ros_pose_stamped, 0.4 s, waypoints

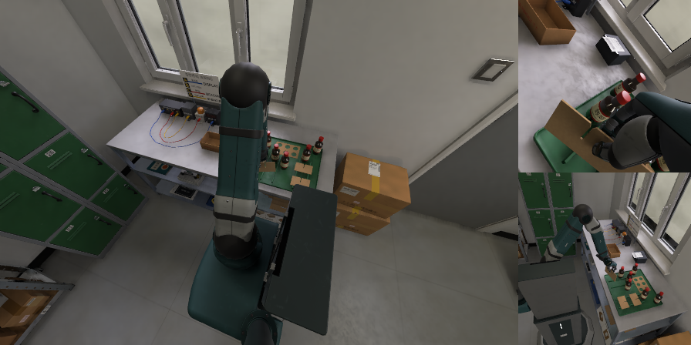R 138 -431 882, -7 9 -99, 23 -97 -10, 0, tips 15 46 123, 21 59 124, 5 60 123. Base. Head -72 54. Camera -40 104 1606, 19 -55 -81, -95 -32 0
pose: {position: {x: 0.1383, y: -0.4315, z: 0.8817}, orientation: {x: -0.992, y: -0.117, z: 0.030, w: 0.047}}
gripper: {position: 0.0000}
thumb: {thumb_x: 0.0152, thumb_y: 0.0461, thumb_z: 0.1227}
index: {index_x: 0.0210, index_y: 0.0595, index_z: 0.1238}
middle: {middle_x: 0.0048, middle_y: 0.0596, middle_z: 0.1234}
base: {forward: 0.0000, left: 0.0000, turn_left: 0.000}
head: {pan: -1.249, tilt: 0.949}

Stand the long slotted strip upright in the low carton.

pose: {position: {x: 0.1396, y: -0.4314, z: 0.8814}, orientation: {x: -0.991, y: -0.118, z: 0.031, w: 0.048}}
gripper: {position: 0.0004}
thumb: {thumb_x: 0.0162, thumb_y: 0.0555, thumb_z: 0.1190}
index: {index_x: 0.0210, index_y: 0.0525, index_z: 0.1216}
middle: {middle_x: 0.0049, middle_y: 0.0550, middle_z: 0.1213}
base: {forward: 0.0555, left: 0.0000, turn_left: 0.000}
